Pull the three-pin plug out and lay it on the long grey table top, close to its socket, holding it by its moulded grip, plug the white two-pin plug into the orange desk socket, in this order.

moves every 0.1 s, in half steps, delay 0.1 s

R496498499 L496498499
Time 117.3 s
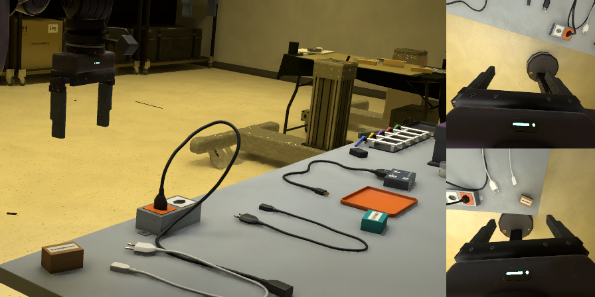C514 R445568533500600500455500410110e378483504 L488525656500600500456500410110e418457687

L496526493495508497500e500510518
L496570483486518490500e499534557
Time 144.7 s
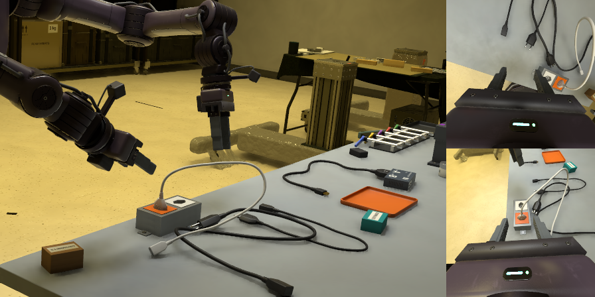C514 R468592570549554568582500442060e374516491 L508594624517596476472482406060e448536695

hold
hold
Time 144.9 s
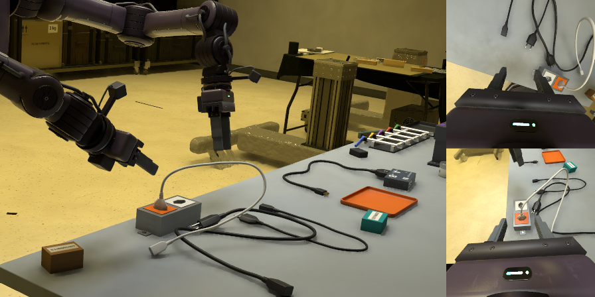C514 R468592570549554568582500442060e374516491 L508594624517596476472482406060e448536695

hold
hold
R502500499
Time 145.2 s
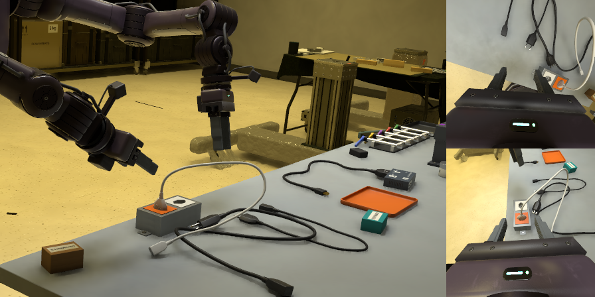C514 R468591570549554569582500442060e374516490 L508594624517596476472482406060e448536695

hold
hold
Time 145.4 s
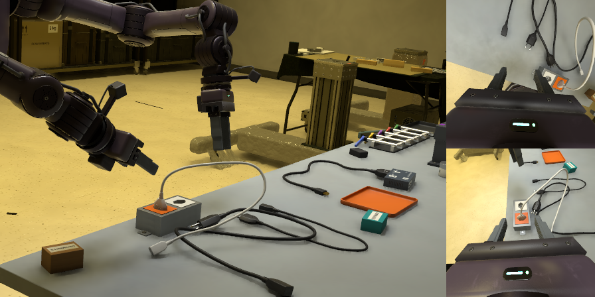C514 R468592569549554568582499442060e374516491 L508594624517596476472482406060e448536695

hold
hold
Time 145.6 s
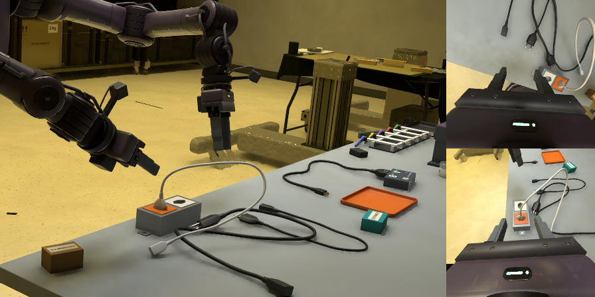C514 R468592569549554568582500442060e374516491 L508594624517596476472482406060e448536695

hold
hold
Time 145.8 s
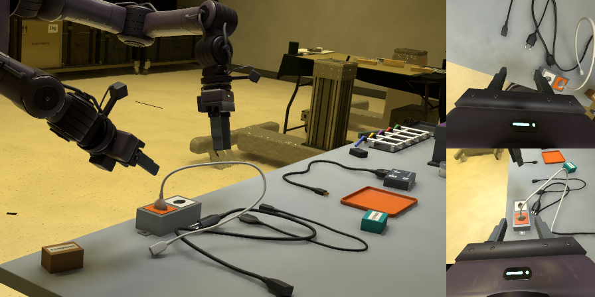C514 R468592569549554569582500442060e374516491 L508594624517596476472482406060e448536695

hold
hold
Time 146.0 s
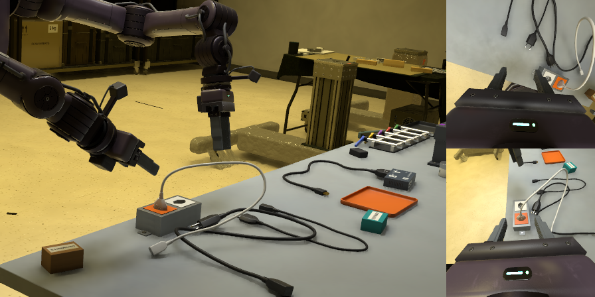C514 R468592569549554569582500442060e374516491 L508594624517596476472482406060e448536695

hold
hold
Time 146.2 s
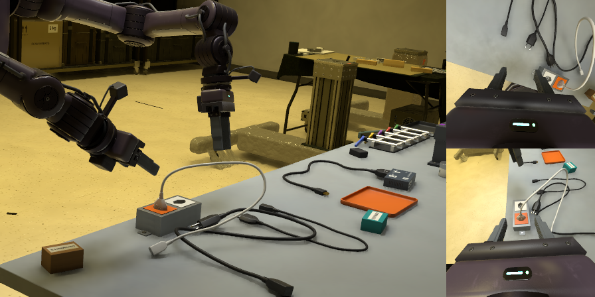C514 R468592569549554569582500442060e374516491 L508594624517596476472482406060e448536695

done
